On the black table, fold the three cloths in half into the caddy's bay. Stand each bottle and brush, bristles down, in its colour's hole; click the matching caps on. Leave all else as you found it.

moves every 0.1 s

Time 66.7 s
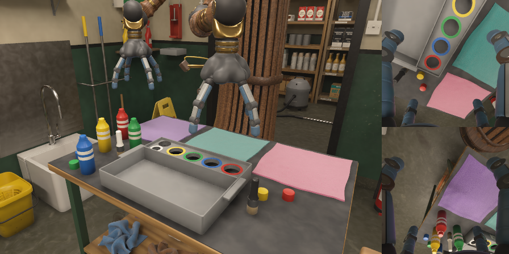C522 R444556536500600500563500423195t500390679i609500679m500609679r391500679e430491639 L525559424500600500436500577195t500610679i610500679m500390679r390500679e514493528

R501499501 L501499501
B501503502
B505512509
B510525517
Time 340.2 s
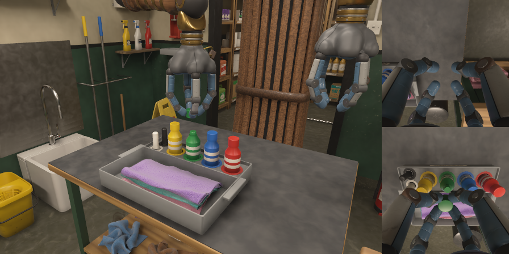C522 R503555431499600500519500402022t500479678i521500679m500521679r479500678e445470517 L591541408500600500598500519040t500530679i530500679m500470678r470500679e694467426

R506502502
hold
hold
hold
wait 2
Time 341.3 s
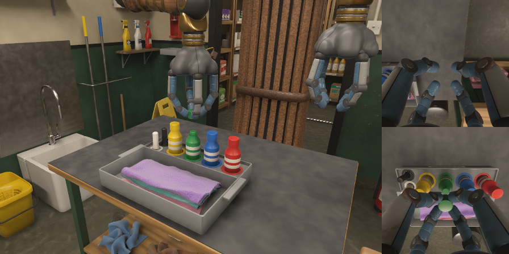C522 R504555431500600500519500402022t500479678i521500679m500521679r479500678e445470516 L591541408500600500598500519040t500530679i530500679m500470678r470500679e694467426

R500506501
R499509501
R499512501
R499513501
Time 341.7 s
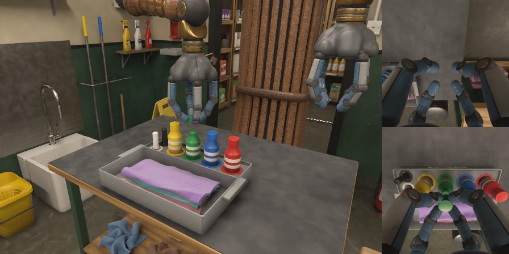C522 R504560431500600500519500402022t500479678i521500679m500521679r479500678e446472516 L591541408500600500598500519040t500530679i530500679m500470678r470500679e694467426

R500512502
R500511502
R500510502
R499507501
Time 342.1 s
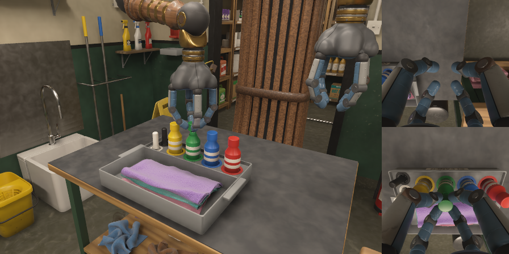C522 R504565431500600500519500402022t500479678i521500679m500521679r479500678e447475517 L591541408500600500598500519040t500530679i530500679m500470678r470500679e694467426

R499504501
R500503501
R500503502
R500503502
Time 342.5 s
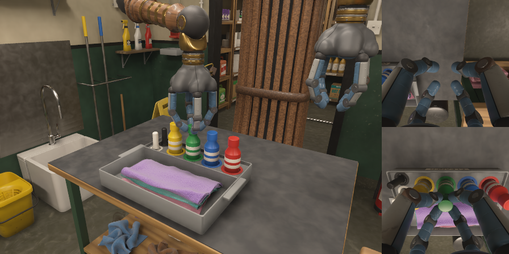C522 R504567431500600500519500402022t500479678i521500679m500521679r479500678e448476517 L591541408500600500598500519040t500530679i530500679m500470678r470500679e694467426

R500502501
R500502501e501499497
R500503502e501499497
R500502502i468498478m499468479
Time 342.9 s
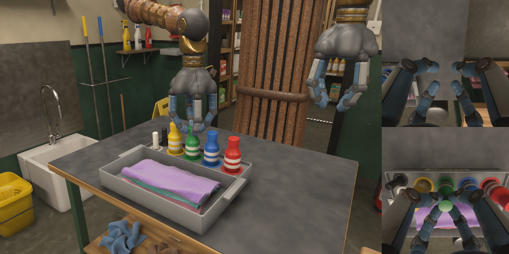C522 R504568431500600500519500402022t500479678i521500678m500521678r479500678e448476517 L591541408500600500598500519040t500530679i530500679m500470678r470500679e694467426

R500501501
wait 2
R499503502
R499504502
R499506502
